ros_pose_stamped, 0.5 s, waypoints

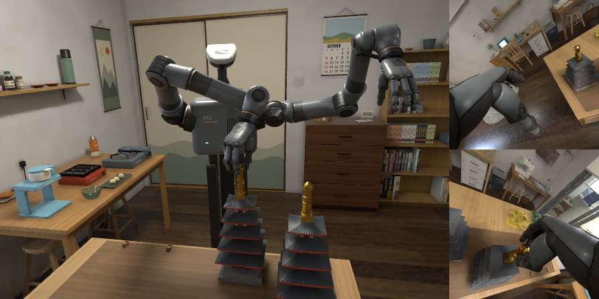R 533 61 374, 1 0 -100, 74 -67 1, 33, tips 17 22 123, 26 71 125, 6 71 124, -13 41 60. L 498 506 544, 0 -1 -100, -100 0 0, 96, tips 17 13 122, 29 -106 123, 6 -107 125, -18 -107 121. Base. Camera 1400 44 681, -96 -3 -28, -2 100 -4
right_pose: {position: {x: 0.5325, y: 0.0614, z: 0.3745}, orientation: {x: 0.914, y: 0.405, z: 0.003, w: 0.001}}
right_gripper: {position: 0.0325}
right_thumb: {thumb_x: 0.0171, thumb_y: 0.0222, thumb_z: 0.1232}
right_index: {index_x: 0.0258, index_y: 0.0714, index_z: 0.1246}
right_middle: {middle_x: 0.0056, middle_y: 0.0711, middle_z: 0.1241}
right_ring: {ring_x: -0.0134, ring_y: 0.0415, ring_z: 0.0600}
left_pose: {position: {x: 0.4975, y: 0.5055, z: 0.5443}, orientation: {x: 0.707, y: -0.707, z: 0.002, w: 0.003}}
left_gripper: {position: 0.0960}
left_thumb: {thumb_x: 0.0169, thumb_y: 0.0126, thumb_z: 0.1220}
left_index: {index_x: 0.0291, index_y: -0.1060, index_z: 0.1235}
left_middle: {middle_x: 0.0056, middle_y: -0.1069, middle_z: 0.1246}
left_ring: {ring_x: -0.0180, ring_y: -0.1070, ring_z: 0.1210}
base: {forward: 0.0000, left: 0.0000, turn_left: 0.000}

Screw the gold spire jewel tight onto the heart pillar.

right_pose: {position: {x: 0.5298, y: 0.0598, z: 0.3749}, orientation: {x: 0.553, y: 0.833, z: 0.002, w: -0.004}}
right_gripper: {position: 0.0341}
right_thumb: {thumb_x: 0.0173, thumb_y: 0.0214, thumb_z: 0.1232}
right_index: {index_x: 0.0262, index_y: 0.0721, index_z: 0.1246}
right_middle: {middle_x: 0.0056, middle_y: 0.0719, middle_z: 0.1241}
right_ring: {ring_x: -0.0133, ring_y: 0.0400, ring_z: 0.0664}
left_pose: {position: {x: 0.4972, y: 0.5043, z: 0.5450}, orientation: {x: 0.707, y: -0.707, z: 0.001, w: 0.002}}
